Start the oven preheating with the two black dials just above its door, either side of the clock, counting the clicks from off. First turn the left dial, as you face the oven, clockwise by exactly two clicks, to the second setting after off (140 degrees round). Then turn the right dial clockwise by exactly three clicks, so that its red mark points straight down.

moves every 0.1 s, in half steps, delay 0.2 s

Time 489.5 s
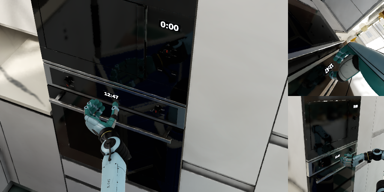C545 R469828552524493597415547525042t518526648i525585649m505586649r485587645l467589630e475815382

R587502455489520449500
R598498459484524445500
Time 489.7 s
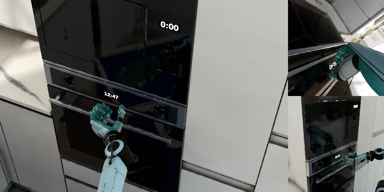C545 R476828548526490596422556527042t518526648i525585649m505586649r485587645l467589630e461818380

R610494467479528446500
R613494477476528449500
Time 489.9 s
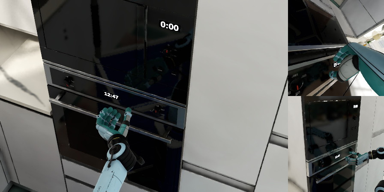C545 R485828543530488595435570530042t518526648i525585649m505586649r485587645l467589630e436821384

R600496494478524462500
R579500505482520474500
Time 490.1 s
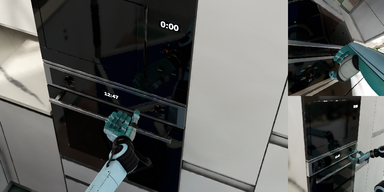C545 R492828540533488593445578530042t518526648i525585649m505586649r485587645l467589630e429821388

R555500520
R535500526494508494500
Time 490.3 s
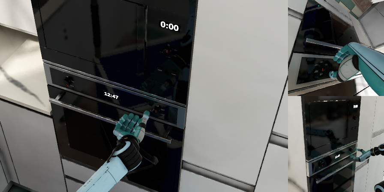C545 R504828539539490592460588527042t518526648i525585649m505586649r485587645l467589630e420817398

R519502528
R508502524
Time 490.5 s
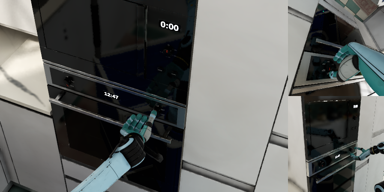C545 R508828539541491591464590526042t518526648i525585649m505586649r485587645l467589630e421815399

R500502517
hold
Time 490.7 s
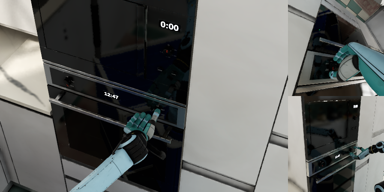C545 R511828541542491590465590525042t518526648i525585649m505586649r485587645l467589630e423812401

hold
hold
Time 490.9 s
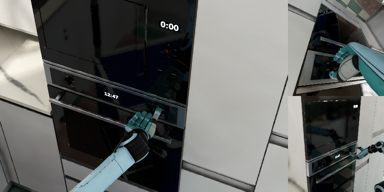C545 R511828543542492590465590525042t518526648i525585649m505586649r485587645l467589630e425811401

hold
hold
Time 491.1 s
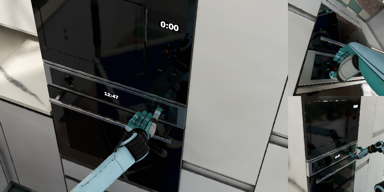C545 R512828543543491590465590525042t518526648i525585649m505586649r485587645l467589630e426811401

R492500505
R491500507
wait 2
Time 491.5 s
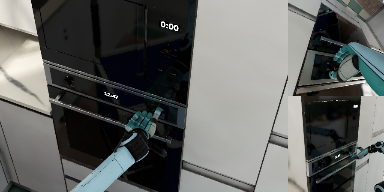C545 R511828543543491590465590525042t518526648i525585649m505586649r485587645l467589630e426810401

hold
R494502506500502500500t500504500m500498500r500498500l500499500
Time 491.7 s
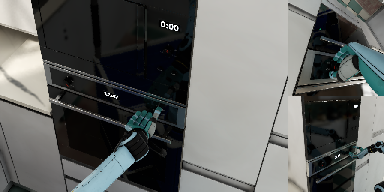C545 R511827543542491590465590525042t518526648i525585649m505586649r485587645l467589630e427810400

Rt500507500i500496500m500495500r500494500l500495500
R494502506t500510500i500492500m500492500r500491500l500492500
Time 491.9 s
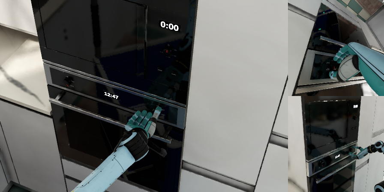C545 R511827543543491590465590525042t518526648i525585649m505586649r485587645l467589630e427810400

R494502506t500505500i500490500r500495500l500490500
Rt500504500i500496500m500495500r500494500l500495500
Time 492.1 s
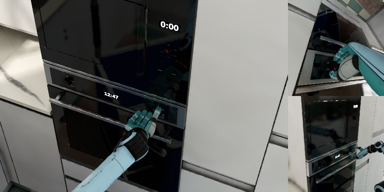C545 R511827544543491590465590526034t518531648i525583649m505582649r485582645l467586630e428810400

Rt500500499i500501500m499500500r500495500l500495500
R492502504504500512500t501509497i500497499m500499499
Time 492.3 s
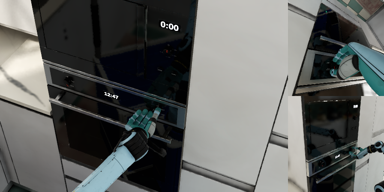C545 R511828544543491590465590526025t518535648i525578649m505578649r485578645l467579630e428810400

R492502504511500528500t501513496i499494498m500498499l500498500
R492504505519500547500
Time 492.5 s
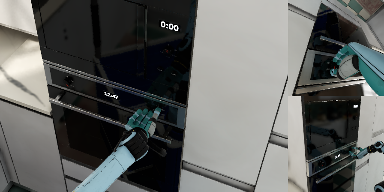C545 R511827544543491590465590526025t518535648i525578649m505577649r485575645l467578630e428810400

R492502505527500561500t502515496i500493498m500498499
R492502505534500576500t503518495i500492498m500498499
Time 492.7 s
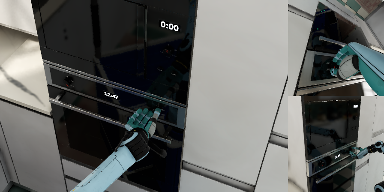C545 R511828544544492590460587528022t518537647i525577649m505576648r485574645l467576630e425810403

R494500506541500592500t504522493i500491498m500497499
R494500506547500604500t503521493i499493498e457474659
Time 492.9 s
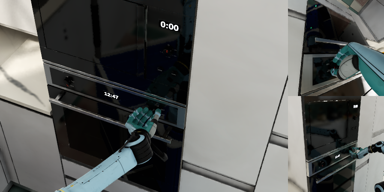C545 R511828544545494589446578533021t517537647i525576648m505575648r485574645l467576630e418810411

R495500507551500612500t503515496i499496499m500501501e486472638
R495500507553500617500t503510498i499499500m500503501
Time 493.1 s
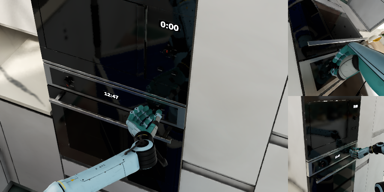C545 R511828544548496588426551543019t517537647i525575648m505573647r485574645l467576630e409807428

R496498505554498620500t502504499i500502500m500504501
R496498505556500620500t502505499e528486529
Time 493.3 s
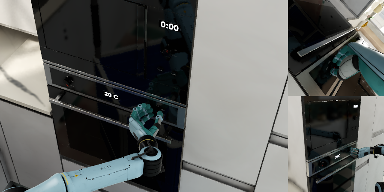C545 R511828544549498587416527548019t517537647i525575648m505573647r485574645l467576630e409807433

R496500505556500620500e531502492
R496502505553500617500t502506499i500499500e530522453
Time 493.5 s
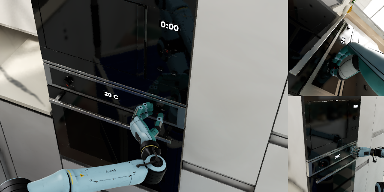C545 R511827544549503587415481549023t517535648i525576648m505576648r485574645l467576630e411804439

R496502505551498612500i500499500e534532425
R496502505546498602500
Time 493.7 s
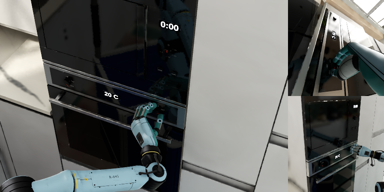C545 R511827544548506588428446543024t517535648i525577648m505577648r485574645l467576630e413806435

R496500505542500590500
R497502503537500579500
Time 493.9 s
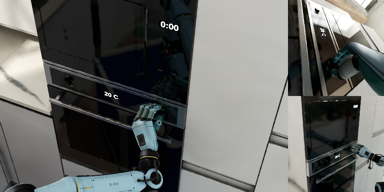C545 R511827544545509589449420533024t517534648i525576648m505577648r485574645l467576630e416809427

R496502505532502571500
R496502505529500566500
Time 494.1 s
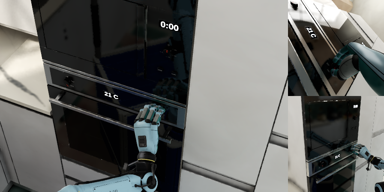C545 R511827544543509590466409525024t516534648i525576648m505577648r485574645l467576630e419809422

R494502504526500563500
R494502506525500560500
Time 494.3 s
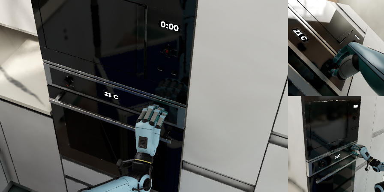C545 R511827544541510591491401514024t516535648i525576648m505577648r485574645l467576630e432811406

R494502504526502558500
R495502507524502556500
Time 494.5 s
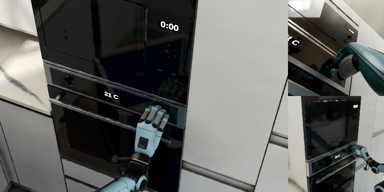C545 R511827544539510592509401507023t516535648i525576648m505577648r485574645l467576630e443812399

R496502505522502551500
R496502505517502540500
